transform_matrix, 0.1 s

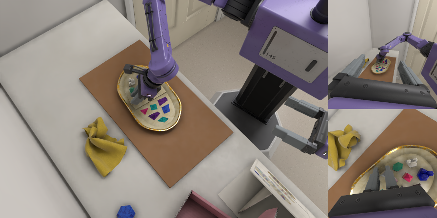R 492 -379 52, 36 -35 -86, -76 -64 -6, 20. L 411 56 336, 7 -99 -7, -98 -6 -18, 94. Camera 799 -31 928, -35 -25 -91, -60 80 1
right matrix: 0.535 -0.762 0.365 0.492 -0.682 -0.644 -0.347 -0.379 0.499 -0.063 -0.864 0.052; gripper: 0.020
left matrix: -0.175 -0.982 0.072 0.411 -0.082 -0.058 -0.995 0.056 0.981 -0.180 -0.070 0.336; gripper: 0.094

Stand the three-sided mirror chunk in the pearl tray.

right matrix: 0.530 -0.767 0.361 0.492 -0.686 -0.639 -0.350 -0.379 0.499 -0.062 -0.865 0.041; gripper: 0.012
left matrix: -0.175 -0.982 0.072 0.410 -0.082 -0.058 -0.995 0.057 0.981 -0.180 -0.070 0.336
